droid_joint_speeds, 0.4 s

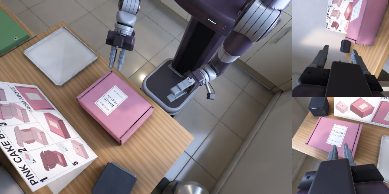R joints -5 9 72 74 -40 -26 22, 540 -82 171, 66 34 -67, 47 -88 0, 21. L joints 4 33 81 80 -18 -99 -93, 460 150 149, 97 -23 -9, -9 0 -100, 70. Torso joints 780. Base. Camera 794 222 782, -36 -20 -91, -67 73 11

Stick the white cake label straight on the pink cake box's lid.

[0.16, -0.48, 0.23, 0.36, 0.24, -0.15, -0.21, 0.26, 0.00, 0.00, 0.00, 0.00, 0.00, 0.01, 0.00, 0.26, 0.000, 0.000, 0.000, 0.000]
